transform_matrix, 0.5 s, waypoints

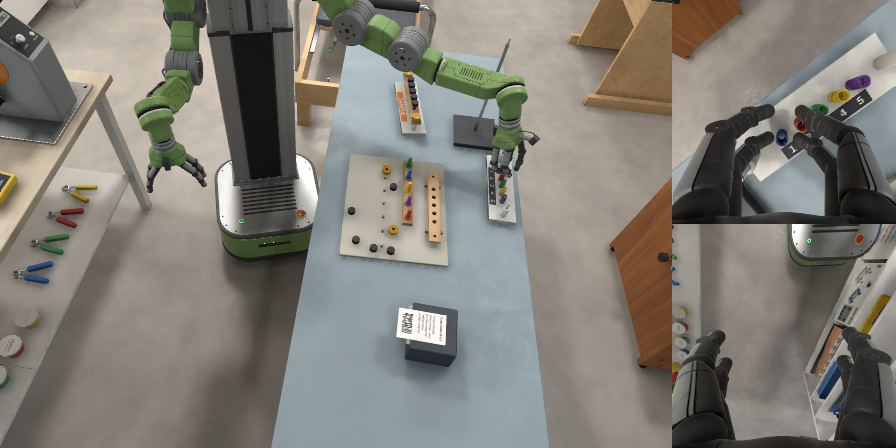R 423 -263 62, 0 0 -100, 0 100 0, 126, tips 18 -74 147, 18 74 147, -18 74 147, -18 -74 147. L 506 718 52, 29 19 -94, 54 -84 0, 22, tips 18 19 147, 18 -18 147, -18 -19 147, -18 19 147. Base. Camera 1382 -34 1143, -56 15 -82, 18 98 5
right matrix: -1.000 0.001 -0.001 0.423 0.001 1.000 0.000 -0.263 0.001 0.000 -1.000 0.062; gripper: 0.126; thumb: 0.018 -0.074 0.147; index: 0.018 0.074 0.147; middle: -0.018 0.074 0.147; ring: -0.018 -0.074 0.147
left matrix: 0.788 0.545 0.287 0.506 0.511 -0.839 0.187 0.718 0.342 -0.001 -0.940 0.052; gripper: 0.022; thumb: 0.018 0.019 0.147; index: 0.018 -0.018 0.147; middle: -0.018 -0.019 0.147; ring: -0.018 0.019 0.147
base: 0.000 0.000 0.000

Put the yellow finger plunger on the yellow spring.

right matrix: -1.000 0.001 -0.001 0.423 0.001 1.000 0.001 -0.263 0.001 0.001 -1.000 0.062
left matrix: 0.788 0.545 0.287 0.506 0.511 -0.839 0.188 0.713 0.343 -0.001 -0.939 0.083; gripper: 0.021; thumb: 0.018 0.018 0.147; ring: -0.018 0.018 0.147
